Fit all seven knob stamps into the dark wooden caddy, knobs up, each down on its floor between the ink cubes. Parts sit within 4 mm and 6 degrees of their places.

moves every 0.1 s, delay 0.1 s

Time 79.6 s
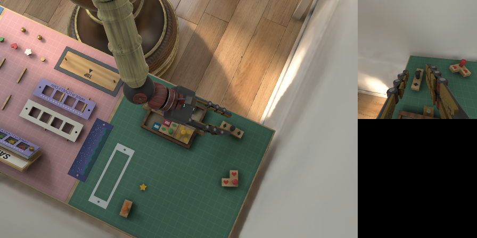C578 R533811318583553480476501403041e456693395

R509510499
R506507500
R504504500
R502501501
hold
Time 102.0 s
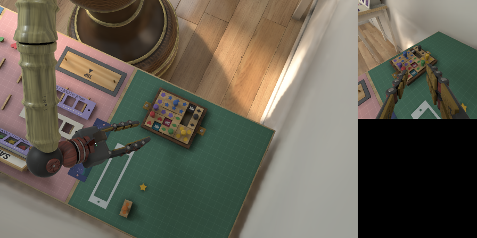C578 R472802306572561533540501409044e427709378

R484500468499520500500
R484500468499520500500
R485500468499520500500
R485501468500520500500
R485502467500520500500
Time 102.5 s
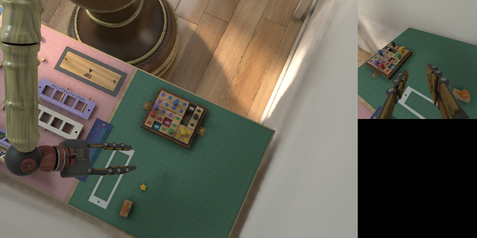C578 R464803290579561506507501400044e421710378

R485502467499519500500
R486503467499519501500
R486503468499519501500
R487503471500518500500
R489503476500515500500
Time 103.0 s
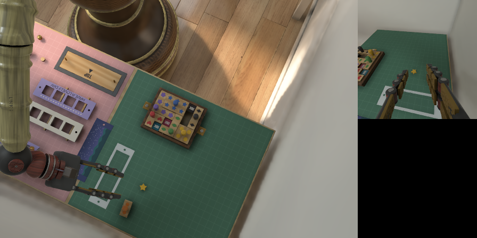C578 R457805272576562481475501403044e418711377

R492504482499511500500
R495504488499508500500
R497503495
Re500513501
Re501512501
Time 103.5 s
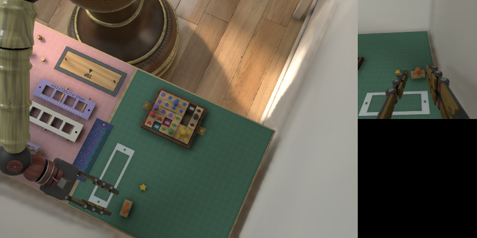C578 R453808263572561468458502409044e417713377

hold
hold
hold
R505501499500500500483
R511506497
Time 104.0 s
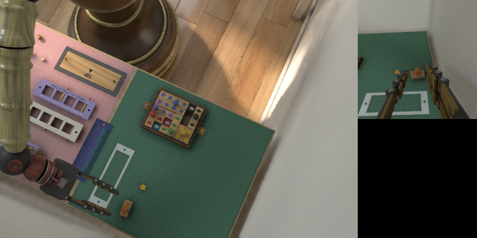C578 R453808263572561467458501409044e418714378

R516512495
R515516495
R513516496
R510512497499501500500
R507509498
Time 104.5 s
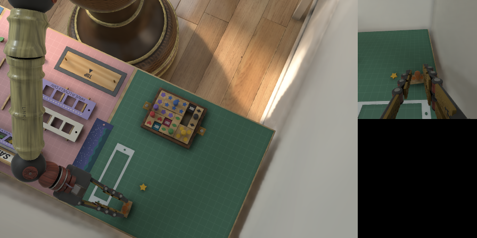C578 R459815260572562468458502409027e421720374

R505506499
hold
hold
hold
R500498502
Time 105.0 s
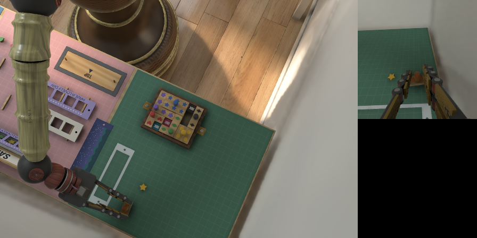C578 R462819259572562467457501410027e422723374

hold
R500498502500500500473
hold
hold
hold
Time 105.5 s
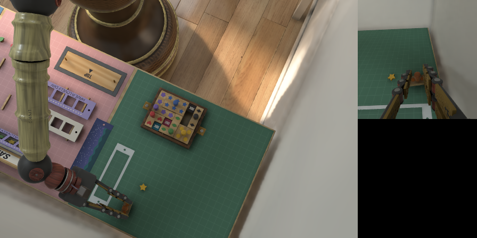C578 R462819259571562467457501410027e422723374

hold
hold
hold
hold
hold
